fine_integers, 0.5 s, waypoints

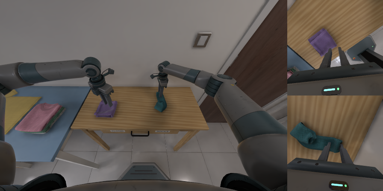R 712 -146 795, -5 -1 -100, 99 9 -6, 38. L 502 224 929, 0 0 -100, -51 -86 0, 28. Base. Head 0 48. Camera 135 1 1417, 67 0 -75, 0 -100 0
71183,-14554,79461,-20941,-22933,658,3775,50249,22422,92947,30293,-8286,-8,2790,0,0,0,-16,8371

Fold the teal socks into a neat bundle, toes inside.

69525,-14746,78946,-20517,-22474,1643,1195,50286,22453,92918,30303,-8163,0,2790,1,56,-5,-29,8375
